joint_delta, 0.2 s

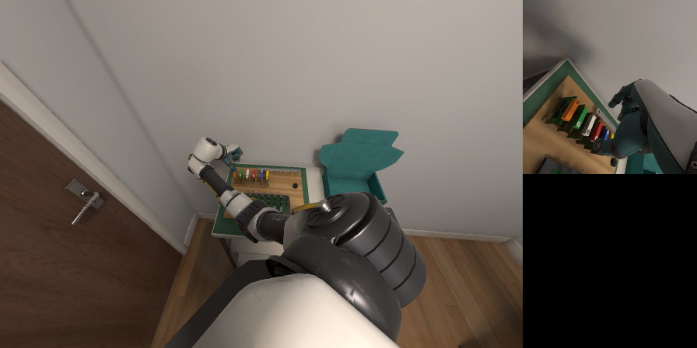R joints 32 6 67 -39 -88 38, 517 -402 157, -33 -28 -90, 62 -78 1, 38, tips 15 11 125, 16 83 125, 6 44 75, -10 40 66, -21 39 60. Torso joints 456. Base. Head -47 49. Camera 45 -61 753, 44 -48 -76, -74 -68 0

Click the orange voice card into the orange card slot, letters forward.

R546489378469545537501t500500500i500500500m500500500r500501500l500499499 B500500500
